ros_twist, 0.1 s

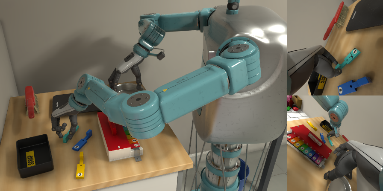R 408 45 135, 0 0 -100, 91 41 0, 74, tips 15 2 125, 23 91 126, 7 92 125. L 600 216 27, 2 17 -98, -100 8 0, 9, tips 15 -30 124, 15 -64 126, 7 -43 74. Base. Camera 233 975 641, 10 -86 -49, -99 -12 0

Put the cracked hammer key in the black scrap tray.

right_twist: {linear: {x: 0.000, y: 0.000, z: 0.000}, angular: {x: 0.00, y: 0.00, z: 0.00}}
right_gripper: {position: 0.075}
right_thumb: {thumb_x: 0.000, thumb_y: 0.000, thumb_z: 0.000}
right_index: {index_x: 0.000, index_y: 0.000, index_z: 0.000}
right_middle: {middle_x: 0.000, middle_y: 0.000, middle_z: 0.000}
left_twist: {linear: {x: 0.000, y: 0.000, z: 0.000}, angular: {x: 0.00, y: 0.00, z: 0.00}}
left_gripper: {position: 0.001}
left_thumb: {thumb_x: 0.000, thumb_y: 0.000, thumb_z: 0.000}
left_index: {index_x: 0.005, index_y: 0.009, index_z: 0.001}
left_middle: {middle_x: 0.000, middle_y: 0.000, middle_z: 0.000}
cmd_vel: {linear: {x: 0.000, y: 0.000}, angular: {z: 0.00}}
